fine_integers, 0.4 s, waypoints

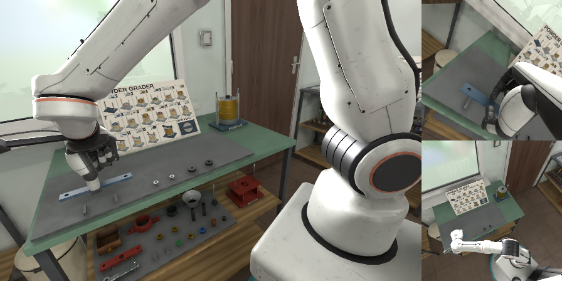R 587 322 72, 0 0 -100, 97 -26 0, 7, tips 25 45 155, 25 83 158, 9 64 89, -14 60 80, -31 59 73. Base. Camera 56 403 392, 63 -64 -43, -73 -68 -6
58688,32249,7176,24931,19062,-45,750,2457,4461,15531,2527,8324,15754,924,6356,8888,-1416,6038,7955,-3100,5933,7260,0,0,0

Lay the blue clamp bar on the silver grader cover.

59989,24339,11537,24849,19167,-81,0,2572,5788,14942,2761,7142,15118,923,6359,8877,-1436,6076,7897,-3035,5908,7301,1,-18,1
